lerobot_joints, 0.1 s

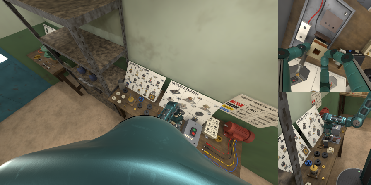R joints 30 10 80 -40 -86 -95, 361 -241 72, 0 1 -100, 40 92 0, 22, tips 0 -44 153, 6 4 152, -6 3 151. Torso joints 813. Base. Camera 96 12 912, 51 9 -85, 17 -99 0
{"j1.pos": 29.9, "j2.pos": 10.5, "j3.pos": 79.5, "j4.pos": -39.6, "j5.pos": -86.3, "j6.pos": -95.0, "grip.pos": 15, "thumb_x.pos": 0.0, "thumb_y.pos": -44.2, "thumb_z.pos": 152.6, "index_x.pos": 6.1, "index_y.pos": 3.5, "index_z.pos": 151.6, "middle_x.pos": -6.0, "middle_y.pos": 3.5, "middle_z.pos": 151.4, "t1.pos": 812.6, "forward.pos": 0.0, "left.pos": 0.0, "turn_left.pos": 0.0}

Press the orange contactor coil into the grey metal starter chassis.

{"j1.pos": 29.9, "j2.pos": 10.4, "j3.pos": 79.5, "j4.pos": -39.7, "j5.pos": -86.1, "j6.pos": -94.9, "grip.pos": 5, "thumb_x.pos": 0.0, "thumb_y.pos": -31.3, "thumb_z.pos": 149.8, "index_x.pos": -5.9, "index_y.pos": -3.9, "index_z.pos": 143.2, "middle_x.pos": 6.0, "middle_y.pos": -3.4, "middle_z.pos": 143.6, "t1.pos": 812.6, "forward.pos": 0.2, "left.pos": 0.0, "turn_left.pos": 0.0}
